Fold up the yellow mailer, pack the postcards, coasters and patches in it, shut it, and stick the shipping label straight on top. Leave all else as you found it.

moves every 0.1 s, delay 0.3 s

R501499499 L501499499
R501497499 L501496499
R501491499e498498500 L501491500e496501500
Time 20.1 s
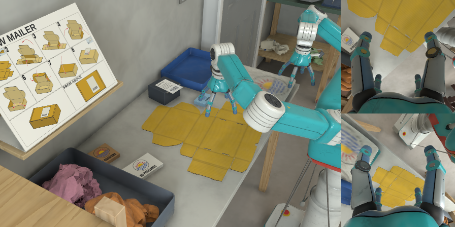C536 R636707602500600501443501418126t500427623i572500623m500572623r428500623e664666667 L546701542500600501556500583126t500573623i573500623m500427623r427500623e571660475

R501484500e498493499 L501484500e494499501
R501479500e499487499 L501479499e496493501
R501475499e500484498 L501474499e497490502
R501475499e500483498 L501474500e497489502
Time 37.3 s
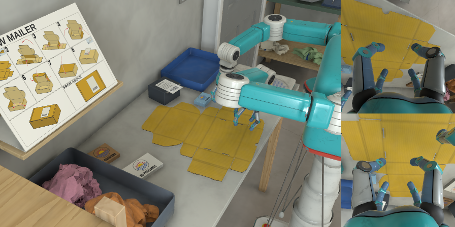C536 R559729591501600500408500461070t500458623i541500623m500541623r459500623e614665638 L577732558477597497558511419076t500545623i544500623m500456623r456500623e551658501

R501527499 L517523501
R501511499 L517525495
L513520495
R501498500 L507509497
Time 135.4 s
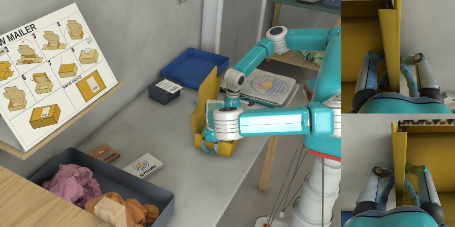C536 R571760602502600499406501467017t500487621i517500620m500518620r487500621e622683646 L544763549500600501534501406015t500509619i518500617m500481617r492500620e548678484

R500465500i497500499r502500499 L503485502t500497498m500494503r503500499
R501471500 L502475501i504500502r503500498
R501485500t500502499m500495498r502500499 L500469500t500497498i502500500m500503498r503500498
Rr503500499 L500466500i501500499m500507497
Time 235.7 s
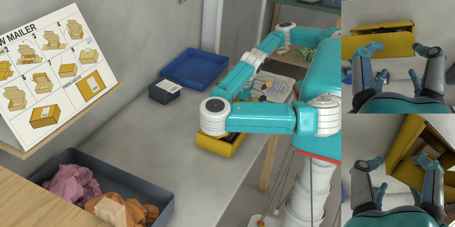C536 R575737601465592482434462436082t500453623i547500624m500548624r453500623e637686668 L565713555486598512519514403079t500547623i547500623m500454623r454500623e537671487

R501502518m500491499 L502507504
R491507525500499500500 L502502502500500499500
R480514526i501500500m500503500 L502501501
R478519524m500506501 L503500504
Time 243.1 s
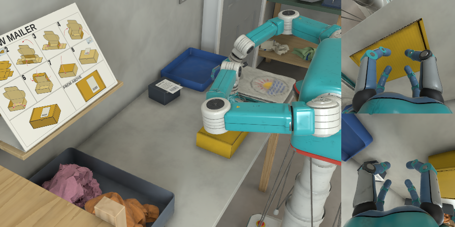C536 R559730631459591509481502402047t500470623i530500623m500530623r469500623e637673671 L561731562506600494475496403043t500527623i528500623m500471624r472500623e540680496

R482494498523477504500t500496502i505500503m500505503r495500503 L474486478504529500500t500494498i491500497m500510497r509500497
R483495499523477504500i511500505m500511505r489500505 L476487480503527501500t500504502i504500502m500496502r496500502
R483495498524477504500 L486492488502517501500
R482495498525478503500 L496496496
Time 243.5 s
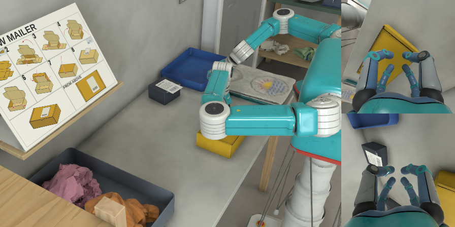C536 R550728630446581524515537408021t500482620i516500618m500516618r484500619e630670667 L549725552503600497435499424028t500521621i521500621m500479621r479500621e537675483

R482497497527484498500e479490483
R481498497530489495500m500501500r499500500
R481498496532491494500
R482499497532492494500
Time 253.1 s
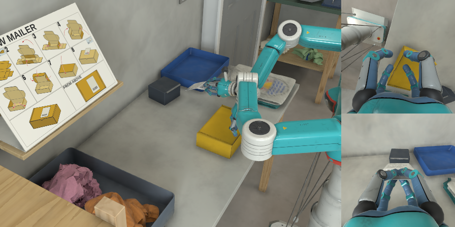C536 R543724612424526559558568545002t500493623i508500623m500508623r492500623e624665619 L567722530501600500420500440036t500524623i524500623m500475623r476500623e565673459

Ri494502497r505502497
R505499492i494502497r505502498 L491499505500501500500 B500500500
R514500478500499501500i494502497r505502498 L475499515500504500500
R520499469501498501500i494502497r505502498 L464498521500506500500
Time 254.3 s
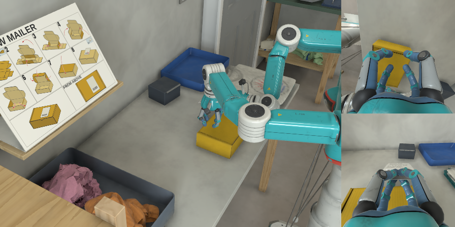C536 R559725588419523554553569550002t500493623i508500623m500508623r492500623e622666611 L540722545501600499413500451036t500524623i524500623m500475623r476500623e566672477

R521500467501498501500i494502497r505502497
R517500475501498501500i494502497r505502498
R508499488i494502497r505502498
Ri494502497r505502498
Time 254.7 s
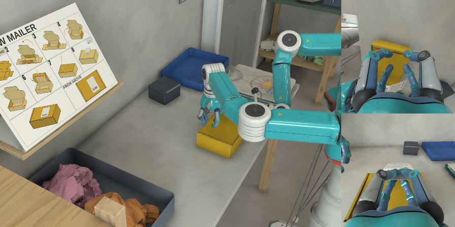C536 R568726573417522552551569552002t500493623i508500623m500508623r492500623e620669603 L540722545500600500413500451036t500524623i524500623m500475623r476500623e566672478

Ri495502497r505502497
Ri495502497r505502497
R502506499i494502497r505502497 L502500507500502500500
R503520498i494502497r505502497 L506504520500507500500
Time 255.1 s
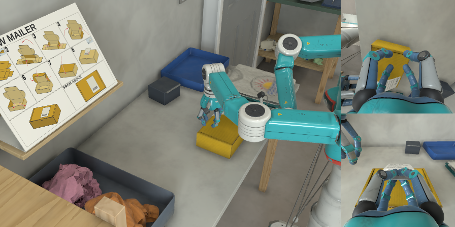C536 R571726568417521551550569553002t500493623i508500623m500508623r492500624e620670598 L540722545500600500413500451036t500524623i524500623m500475623r476500623e566672478

R503526498499500498500i494502497r505502498 L508506530500511500500
R504523498496499494500i494502497r505502498 L508507532500512500500
R504517498493500490500i495502497r505502498 L507505524500509501500
R503511499491500487500i495502497r505502497 L504501511
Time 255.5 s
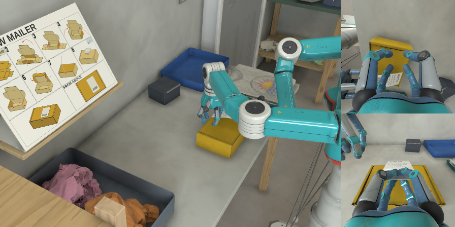C536 R572730568417521551550569553001t500493623i508500623m500508623r492500623e620674597 L541723549500600500411500455036t500524623i524500623m500475623r476500623e567672482

R502506498493500489500i495502497r505502497
R501502499497500494500i494502497r505502497
Ri494502497r505502497
Ri494502497r505502497
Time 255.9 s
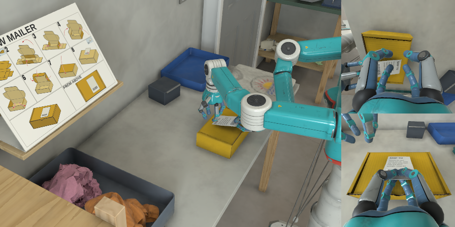C536 R573739567421539548560565546002t500493623i508500623m500508623r492500623e620677600 L543726559500600499406499467036t500524623i524500623m500475623r476500623e570673493

Ri495502497r505502498
Ri495502497r505502498 L506502507501501500500
Ri495502497r505502498 L515508520501503500500
Ri494502497r505502497 L522512530500505500500
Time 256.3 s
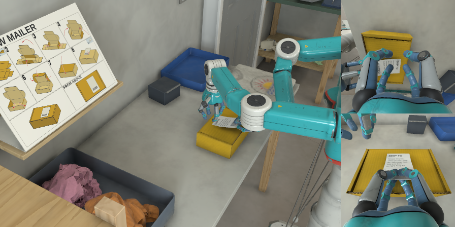C536 R573740567423543547563564545001t500493623i508500623m500508623r492500623e621677601 L543726559500600500406499467036t500524623i524500623m500475623r476500623e570673492

Ri494502497r505502497 L524513532499506500500
Ri495502498r505502498 L520515527500505500500
Ri495502498r505502498 L514519518e513506518
Ri494502497r505502497 L509520510
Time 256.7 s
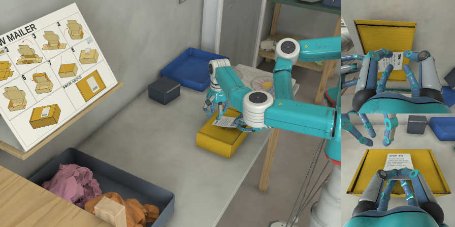C536 R573740567423543547563564545001t500493623i508500622m500508623r492500623e621677601 L549730569500600500404500472036t500524623i524500623m500475623r476500623e573675499

Ri494502497r505502497 L507517506
Ri494502497r505502498 L505514503
Ri494502497r505502498 L502511501
Ri495502497r505502498 L501509500
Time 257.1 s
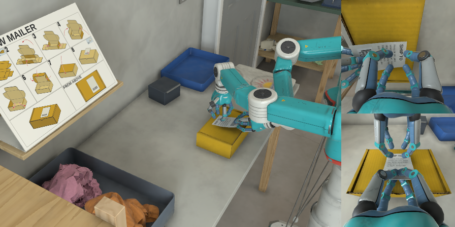C536 R573740567423542547563564545001t500493623i508500623m500508623r492500623e621676601 L554739577500600500403500475036t500524623i524500623m500475623r476500623e579678509

Ri495502497r505502497 L501507500
Ri495500498r506502497 L501507499
Rr507503497
Rt500505497i494500497m499494497r507503496 Lr499500501
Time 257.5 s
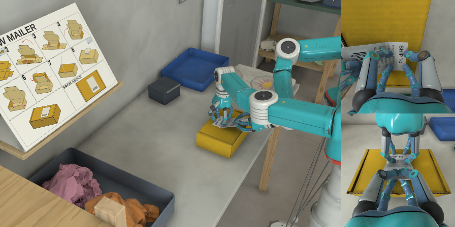C536 R573740567423542547562564545002t500493623i508500623m500508623r492500624e621676601 L555743577500600500403500475035t500524623i524500623m500475623r476500623e581681511

Ri495500497m499495497r507503496 Lt500502501
Rt500504498r506503497 Lr498500501
Rt500502499i498500499m500498499r503501498
Rt500500501i500500501m500500501r500500501 Lr498500502
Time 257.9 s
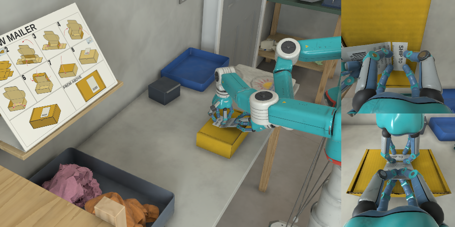C536 R573740567423542547562564545002t500493623i508500623m500508623r492500624e621677601 L555743577499600501403499475035t500524623i524500623m500475623r476500622e581681510

Rt500498500i502500500m500502500r498500500
Rt500497500i503500500m500503500r497500500
Rt500496499i504500499m500504499r496500499 Lt500503501r497500502
Rt500493500i508500500m500508500r490500500
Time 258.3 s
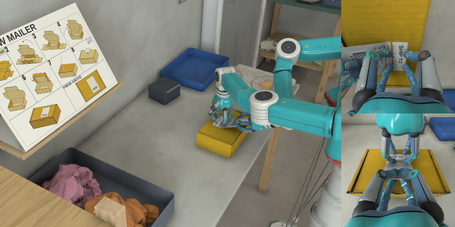C536 R573740567423542547562564545004t500492624i509500624m500509624r492500624e621677601 L555743577499600501403499475035t500524623i524500623m500475623r476500622e581681510

Rt500492500i508500500m500508500r487500500
Rr488500499
Rr490500499 Lr495500502
Lt500503502r494500503
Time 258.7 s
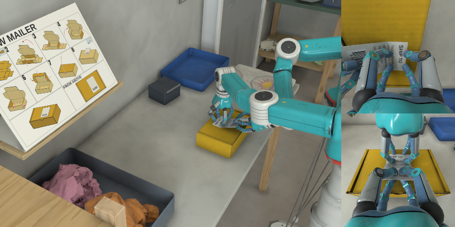C536 R573740567423542547563564545015t500486623i514500623m500514623r487500623e621677601 L555743578499600501403499475035t500524623i524500623m500475623r477500622e581681510

hold
Lr493500503
Rr499500501
Rr500500501 Lr492500503
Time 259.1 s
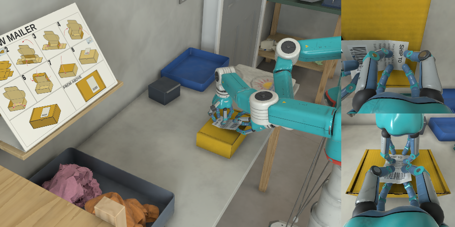C536 R573740567423542547563564545024t500482623i518500623m500519623r478500622e621677601 L555743578499600501403499475036t500525623i524500623m500475623r478500622e581681510

Rr501500501 Lr491500503
Rr501500501
R501499499r502500501 Lr490500503
R503499498r502500500
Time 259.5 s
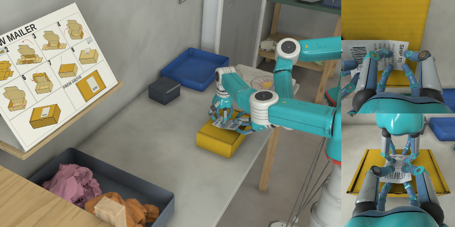C536 R573740567423542547562564545024t500482623i518500623m500519624r478500623e621677601 L555743578499600501403499475036t500525623i524500623m500475623r478500623e581681510

R505499497r503500500 Lr489500503
R507499496
R509499494 Lr488500503
R511499493
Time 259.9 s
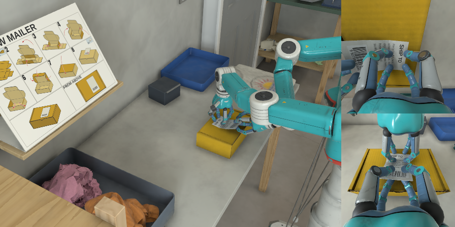C536 R574740566423542547562564545024t500482623i518500623m500519623r480500624e621677601 L555743578499600501403499475036t500524623i524500623m500475623r478500623e581681510

R509499495 Lr488500503
R504499498 Lr488500503
Lr488500503
Lt500504502r487500503
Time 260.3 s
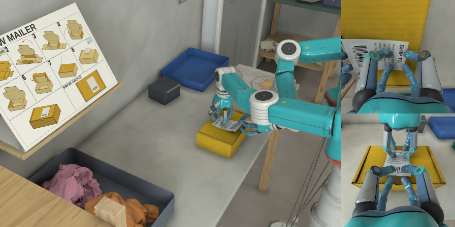C536 R579740564423542547562564545024t500482623i518500623m500519623r481500624e620677599 L555743578499600501403499475036t500524623i524500623m500475623r477500623e581681510

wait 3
R499500500
hold
R499500501
hold
hold
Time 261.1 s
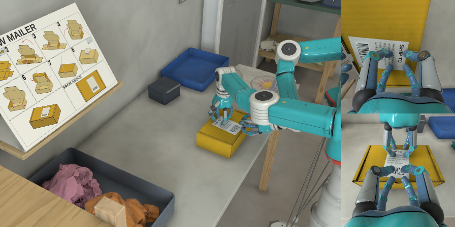C536 R579740563423542547562564545024t500482623i518500623m500519623r481500623e620678599 L555743578499600501403499475036t500524623i524500623m500475623r475500623e581681510

L500507499499498499500t500505501r490500503
R500499500 L500507499499496499500
L500507499499495499500
L500507498499495499500
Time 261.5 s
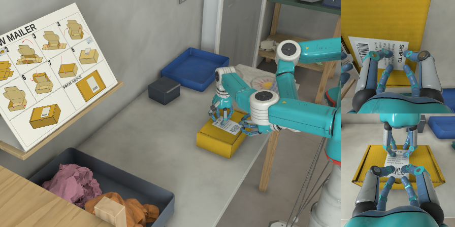C536 R579740564423542547562564545024t500482623i518500623m500519623r481500623e621678599 L555743578499600501403499475036t500524623i524500623m500475623r474500623e581681510

L500507498499495499500
L500507497499495499500
Lt500503502
hold
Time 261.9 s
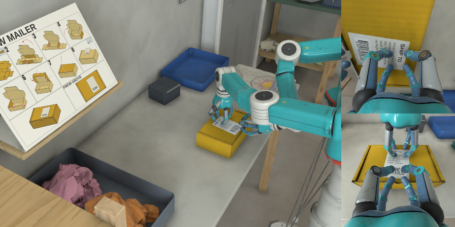C536 R579740564423542547562564545024t500482623i518500623m500519623r481500623e621678599 L555743578499600501405499469037t500526623i524500623m500475623r475500623e581681511

L499507497t500502501
Lt500502501r491500503
R501498502499500500500
R505490509495501501500
R510483520491502502500 Lt500502501
R514484533487503504500 L501506496r492500503
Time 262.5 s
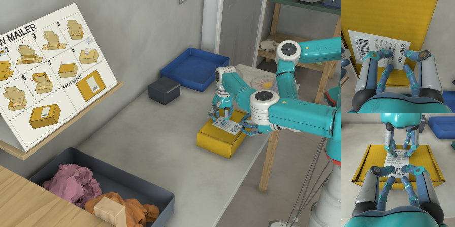C536 R579740564423542547562564545024t500482623i518500623m500519623r481500623e620678599 L555743578499600501406499466037t500526623i524500623m500475623r474500623e581681511

R514488543484504506500 L503505495t500501501
R509492549484505506500 L508505492
R503494551485506506500 L513505490r495500502
R500495550485506507500 L517505489t500499500r498500501
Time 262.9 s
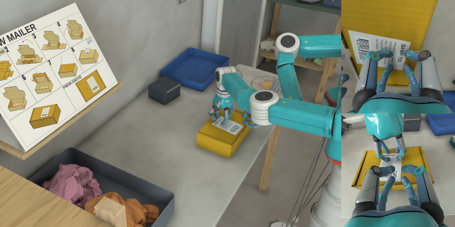C536 R583735572422546543561571535024t500482623i518500623m500519623r481500623e622674611 L555743578499600501406499466037t500526623i524500623m500475623r473500624e581681510

R499494551485506507500 L517506489t500498499r502500501
R499494551486507506500 L517506489r506500500
R500495547487506505500e536489537 L517506488r509500500
R500496529492503504500 L518506487r512500499
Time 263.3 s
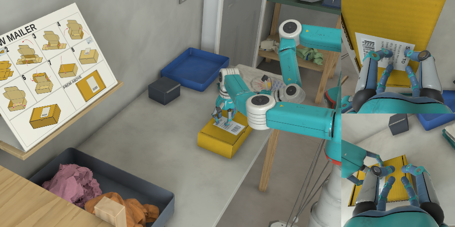C536 R584732594421548538556582511024t500482623i518500623m500519623r481500623e632670636 L559743575498600502406499465038t500526624i524500623m500475623r465500625e577682505

L516506488r514500498
R500498500 L511506491r516500497
L505506494r515500497e501500501
R501499500 Lr514500497
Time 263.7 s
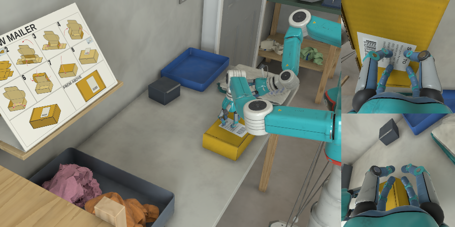C536 R584731613421550535550586491024t500482623i518500623m500519623r482500623e646666651 L565743572498600502406499465036t500525623i524500623m500475623r464500625e574684499

hold
Lr511500497
Lr511500497
Lr512500497
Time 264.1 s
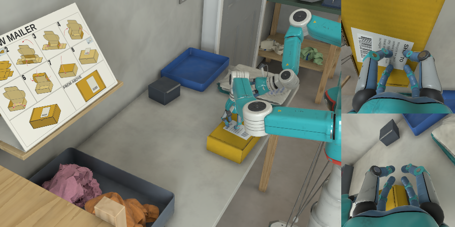C536 R584730613420549535549586491024t500482623i518500623m500519623r482500623e646665652 L568743571499600502406500465036t500524623i524500623m500475623r473500624e574683498

R501499498 Lt500501500
hold
hold
hold
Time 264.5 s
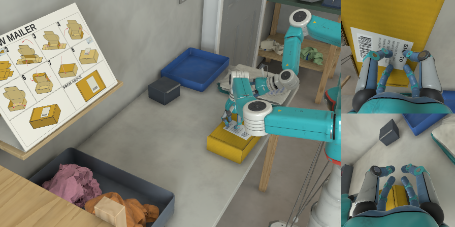C536 R584730613421549536549586491024t500482623i518500623m500519623r482500623e646665651 L568743571499600502406500465035t500524623i524500623m500475623r475500623e574683498

L498488492
L494472486
L486469479r499500500
R501498500 L480477470r493500502
L476482466500501500500r492500502
